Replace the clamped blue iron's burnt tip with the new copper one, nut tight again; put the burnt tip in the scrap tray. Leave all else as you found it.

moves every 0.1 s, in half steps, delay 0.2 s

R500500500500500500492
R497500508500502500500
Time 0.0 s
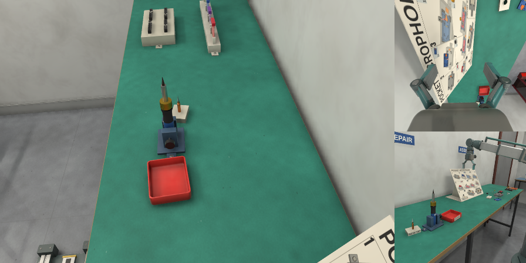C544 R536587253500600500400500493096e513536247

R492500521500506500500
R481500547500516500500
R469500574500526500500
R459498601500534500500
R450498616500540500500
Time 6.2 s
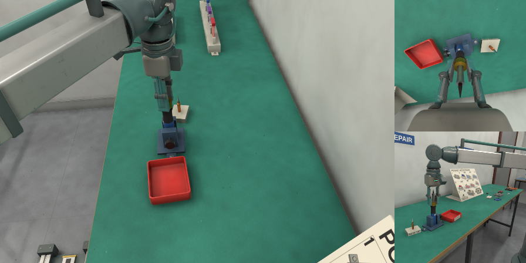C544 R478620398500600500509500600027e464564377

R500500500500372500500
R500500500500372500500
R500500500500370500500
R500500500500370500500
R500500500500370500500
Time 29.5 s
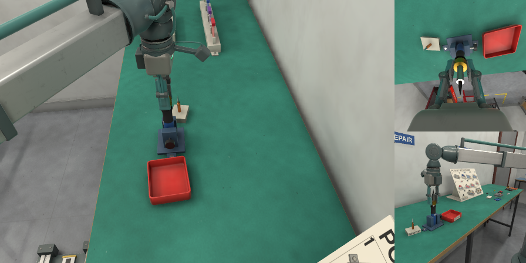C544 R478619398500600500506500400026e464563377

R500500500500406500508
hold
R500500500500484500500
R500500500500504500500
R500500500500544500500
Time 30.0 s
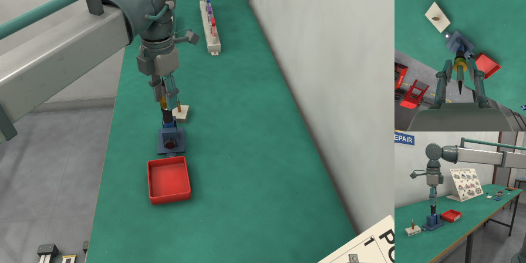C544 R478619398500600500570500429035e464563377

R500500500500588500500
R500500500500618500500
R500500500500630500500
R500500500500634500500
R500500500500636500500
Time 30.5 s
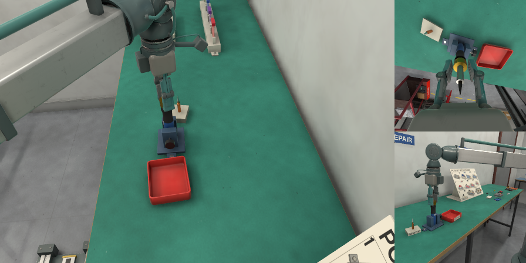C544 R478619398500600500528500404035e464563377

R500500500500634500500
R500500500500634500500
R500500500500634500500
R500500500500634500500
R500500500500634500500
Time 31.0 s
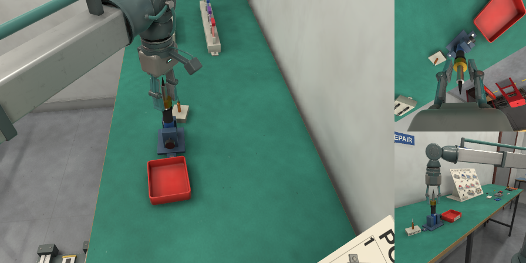C544 R478619398500600500434500425035e464563377

R500500500500634500500
R500500500500636500500
R500500500500636500500
R500500500500634500500
R500500500500634500500
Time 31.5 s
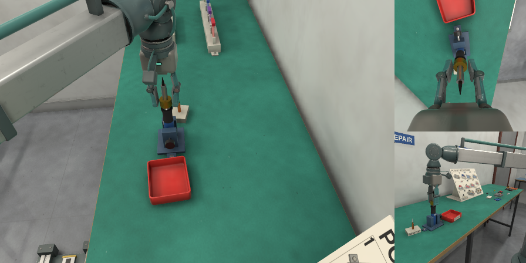C544 R478619398500600500401500516035e464563377

R500500500500634500500
R500500500500634500500
R500500500500634500500
R500500500500636500500
R500500500500636500500
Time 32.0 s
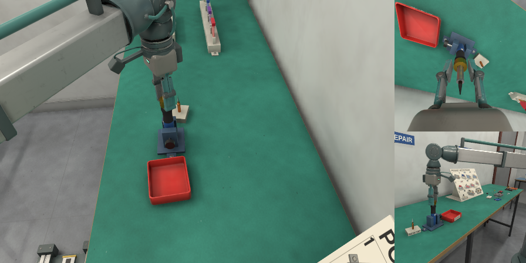C544 R478619398500600500460500592035e464563377

R500500500500634500500
R500500500500634500500
R500500500500628500500
R500500500500590500500
R500500500502548499500
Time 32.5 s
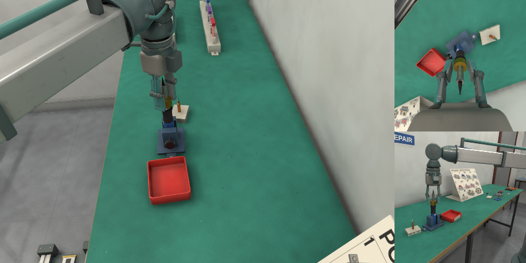C544 R478619398500600500557500583035e464563378

hold
R500500500500502500484
hold
hold
R500500500500500500500
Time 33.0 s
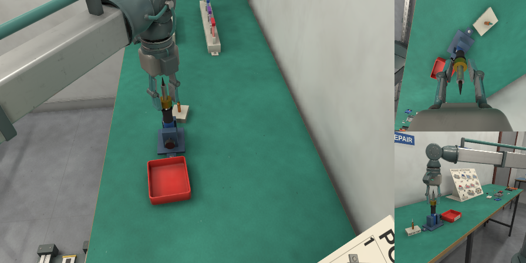C544 R478619398500600500579500562032e464563377

hold
hold
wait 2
R500500500500456500500
R500500500500410500500
R500500500500378500500
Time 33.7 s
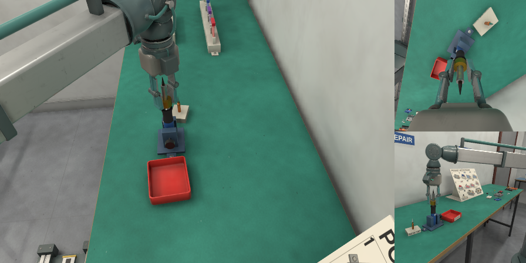C544 R478619398500600500578500562026e464563377

R500500500500368500500
R500500500500366500500
R500500500500366500500
R500500500500366500500
R500500500500366500500
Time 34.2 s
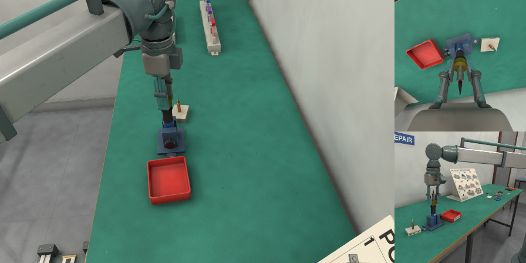C544 R478619398500600500509500600026e464563377

R500500500500364500500
R500498500500364500500
R500498500500364500500
R500498500500366500500
R500498500500366500500
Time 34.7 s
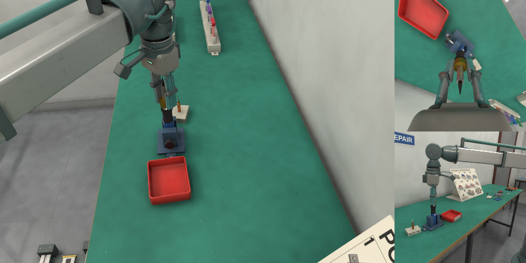C544 R478619398500600500421500561026e464563377

R500498500500366500500
R500498500500366500500
R500498500500366500500
R500498500500364500500
R500498500500364500500
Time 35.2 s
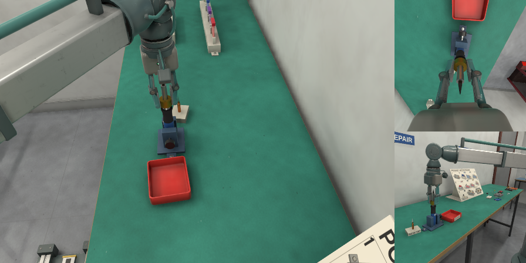C544 R478619398500600500406500466026e464563377

R500498500500364500500
R500498500500366500500
R500498500500366500500
R500498500500366500500
R500498500500366500500
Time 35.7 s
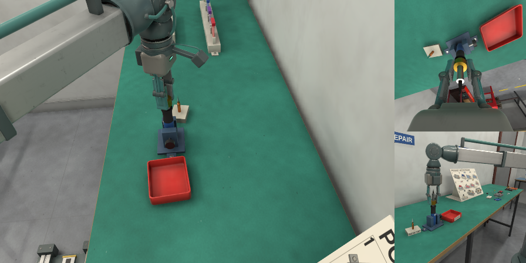C544 R478619398500600500479500402026e464563377

R499498498500372500500
R499500498500410500500
R500500500500452500500
hold
R500500500
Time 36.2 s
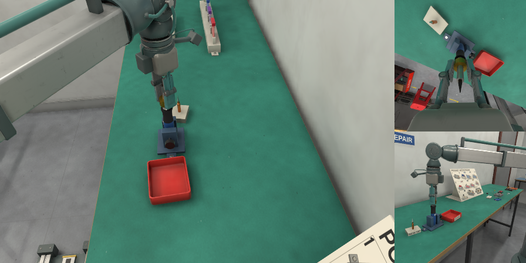C544 R478619398500600500566500425026e464562377

hold
hold
R500502500
R500502500500500500510
R500502500500500500508
hold
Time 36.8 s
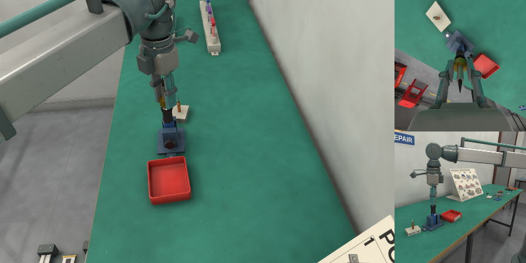C544 R478619398500600500571500430026e464563377

hold
R500498500
R500488500
R500476500
R500468500
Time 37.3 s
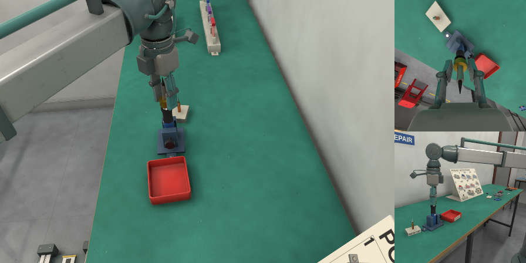C544 R478619398500600500571500430035e464563377

R500468500
R500478500
hold
hold
R500500500500500500465
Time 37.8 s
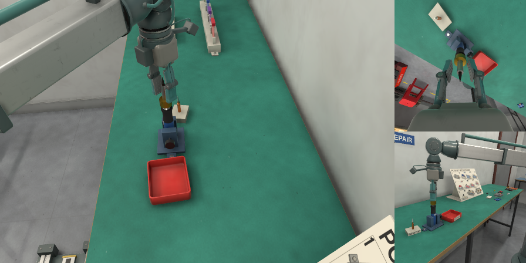C544 R478613398500600500571500430035e464558377

hold
hold
hold
hold
hold
hold
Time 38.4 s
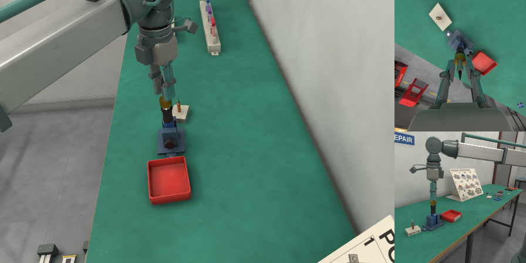C544 R478613398500600500571500430018e464557377

hold
hold
hold
R500484500
R500468500
R500446500
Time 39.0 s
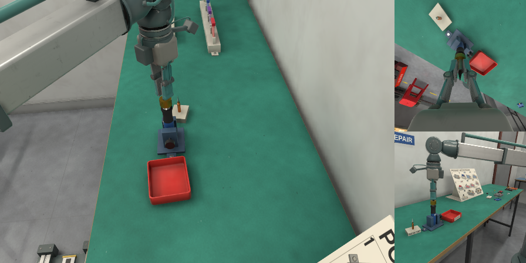C544 R478613398500600500571500430011e464557377

R500432500
R500422500
R502418499
R504420500500502500500
R513424501500504500500
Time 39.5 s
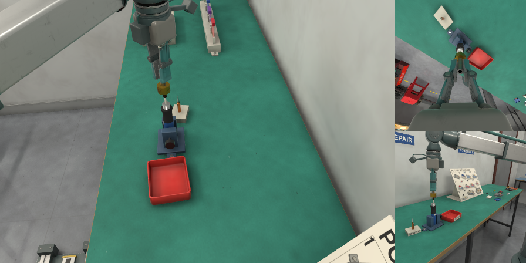C544 R478600398500600500571500430011e464548377

R543442503500506500500
R577464506500508500500
R609496509500510500500
R620526511500512500500
R616560511500514500500
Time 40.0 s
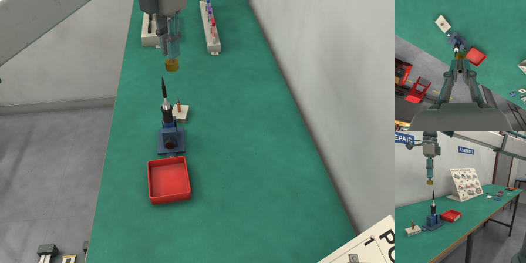C544 R486587399500600500568500427011e470535378

R602586508500514500500
R583606505500514500500
R565620504499514498500
R547630503499514498500
R533634501499514498500
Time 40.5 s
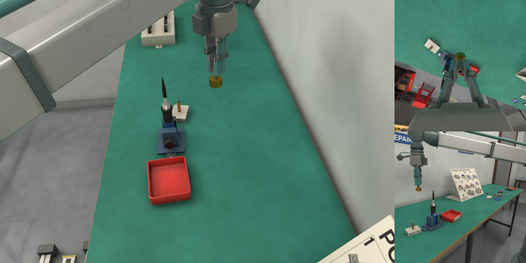C544 R509603401499600500560500420011e492546381

R520636502500512500500
R513632501502510499500
R507612501502508499500
R502590499500506500500
R500564500500504500500
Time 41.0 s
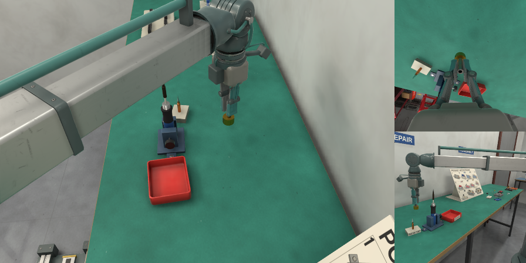C544 R515632401500600500553500415011e499572382

R500546500
R500530500
R500516500
R500506500
hold
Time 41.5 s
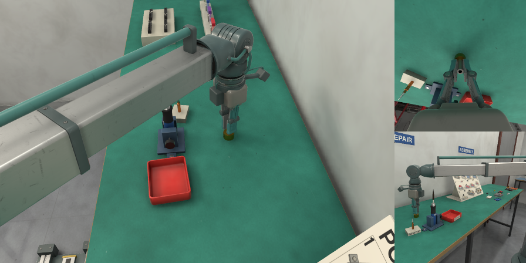C544 R515644401500600500551500414011e499585382

hold
R500500500500500500515
hold
hold
hold
hold
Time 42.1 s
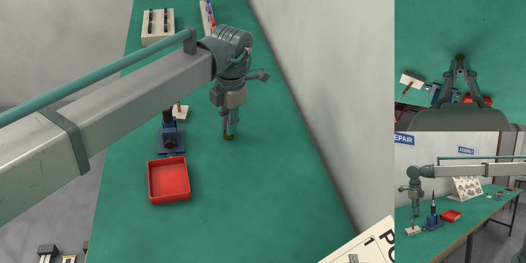C544 R515645401500600500551500414017e499586382

hold
R500498500
R500488500
R500470500
R498438501
R497410499500498500500
R493386499500496500500
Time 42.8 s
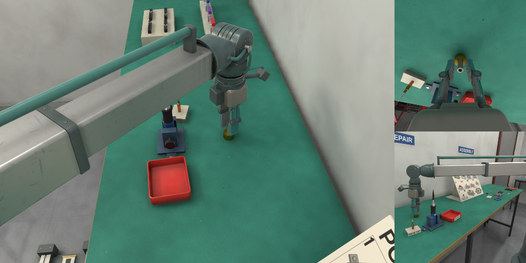C544 R515643401500600500551500414026e499584382

R486374497500494500500
R471370498500494500500
R457372497500492500500
R435384496500492500500
R419398494500492500500
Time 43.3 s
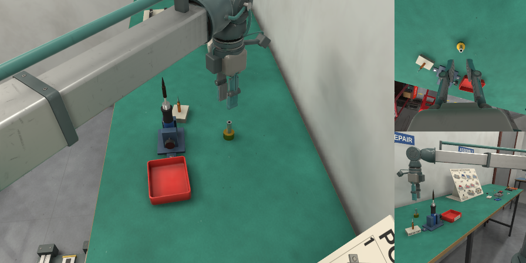C544 R513619401500600500553500415026e497563381

R398420492498492501500
R385440491500492500500
R379468492
R387488490500494500500
R416514493
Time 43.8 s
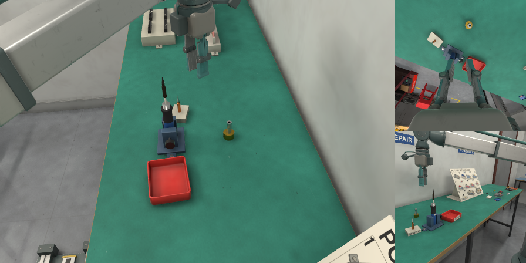C544 R495598400500600500558500419026e480544380

R450538496
R480560498
R494570501
R498564501
R498550501
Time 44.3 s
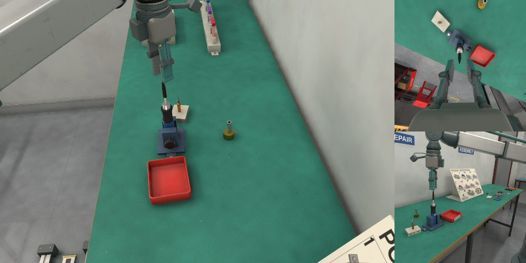C544 R478602398501600500560500420026e464548377

R500530500
R500518500
hold
hold
R500500500500498500474
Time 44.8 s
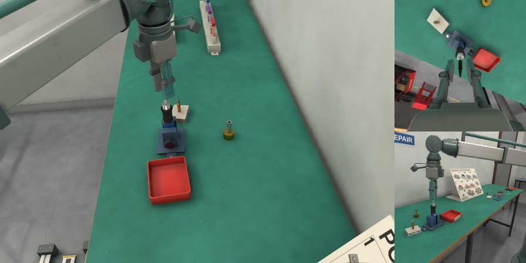C544 R478612398500600500560500420026e464556377

hold
hold
hold
hold
hold
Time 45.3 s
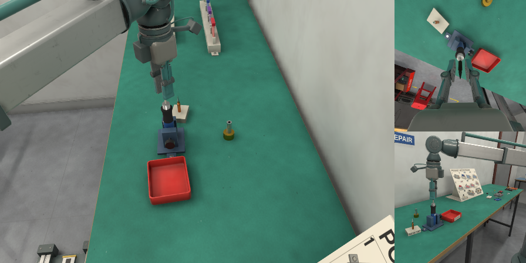C544 R478612398500600500561500421015e464557377

hold
hold
R500486500
R500472500
R500456500
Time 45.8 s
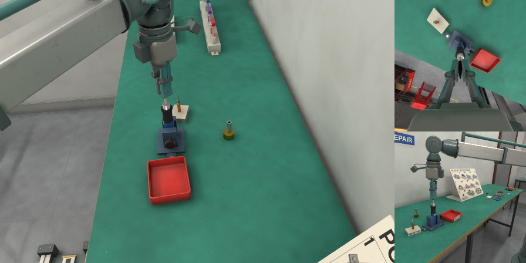C544 R478612398500600500561500421007e464557377

R500450496
R502454480503502497500
R502464455506504493500
R503486422510506489500
R505508395513506484500
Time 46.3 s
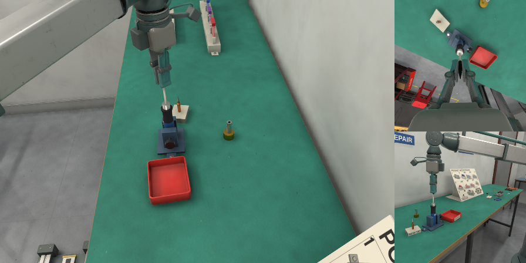C544 R478604398501600500561500421007e464549376

R507538386514506481500
R505564391515506478500
R505590411515508478500
R505608430514508477500
R504612455513506479500
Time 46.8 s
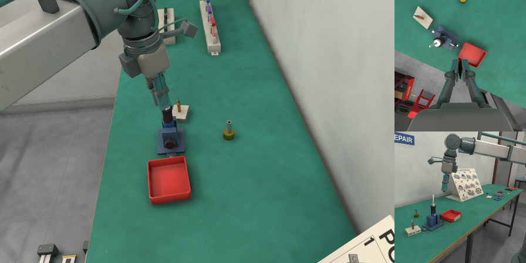C544 R479607377512599509557500418007e457553352

R501606473512506482500
R502582488510504487500
R500558496
R500534500503502497500
R500520500
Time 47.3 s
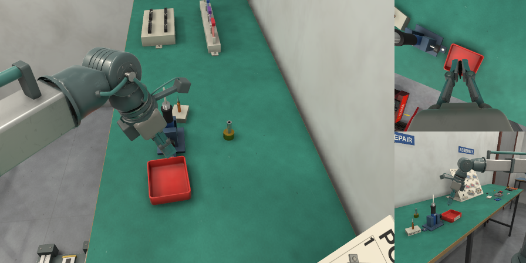C544 R480630367527595517553500415007e449575337

hold
hold
hold
R501512502
R501526502
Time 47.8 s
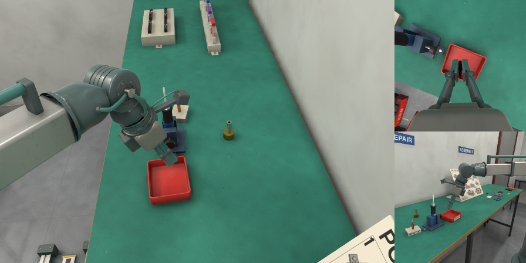C544 R480634367529594518553500415007e449579336

R501548502
R501560502
R500560500
R500546500500500500515
R500528500
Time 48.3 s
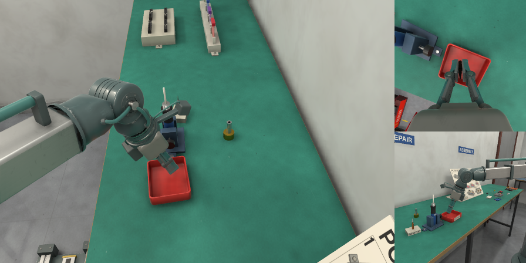C544 R480643367529594518553500415007e449585337

hold
hold
hold
hold
hold
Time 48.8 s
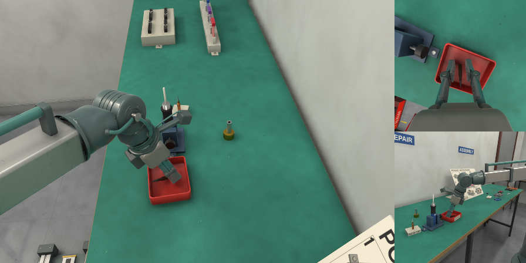C544 R480647367529594518553500415022e449590337

hold
hold
hold
hold
hold
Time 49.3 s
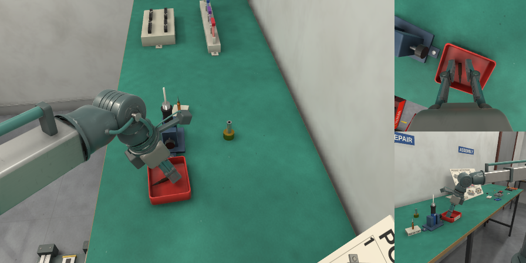C544 R480647367529594518553500415022e449590337

hold
hold
hold
hold
hold
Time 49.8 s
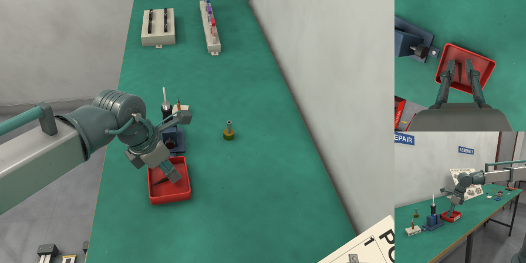C544 R480647367529594518553500415022e449590337

R500486500
R500470500500500500506
R500440500
R500414500498498501500
R501390506495496504500
R500376515495496509500
R501374532492496512500
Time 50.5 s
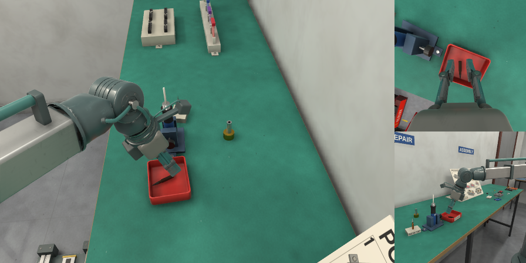C544 R480639367529594518553500415029e449583337

R501378548492494512500
R502390569490494513500
R503406588492494512500
R505430607492494512500
R507452621492494512500
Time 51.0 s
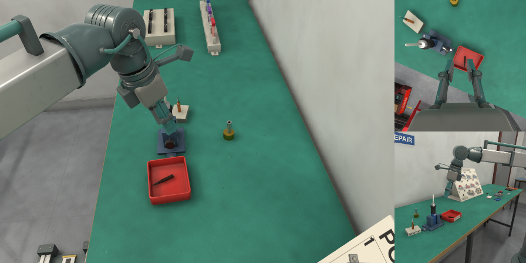C544 R480612375521597514556500417028e454559347

R507474630491494510500
R505492633491496510500
R506518628491496510500
R504542620492494512500
R503572603492494512500
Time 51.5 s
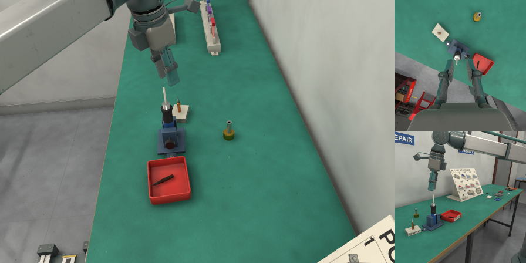C544 R481602400512599508559500420028e461548375

R504594583492494512500
R501604556493494509500
R499602533495496509500
R500580515496496506500
R501556506497498503500
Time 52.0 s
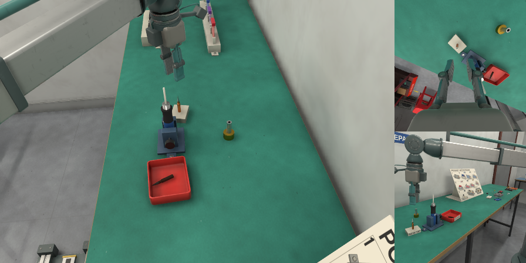C544 R482617422503600502563500422028e468561399

R501534502
R500518500
hold
R500502500
hold
